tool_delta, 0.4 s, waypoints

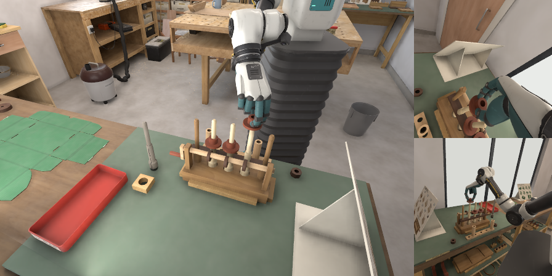R 126 331 476, 0 100 0, 18 0 -98, 20, tips 15 29 124, 24 63 125, 6 65 125, -10 42 56, -22 41 51. Base. Camera 607, 0 65 76, 100 -1 0

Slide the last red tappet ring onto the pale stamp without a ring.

R502501516499500500486t500504499i500499500m500497499r500499502l501499502 B500500500
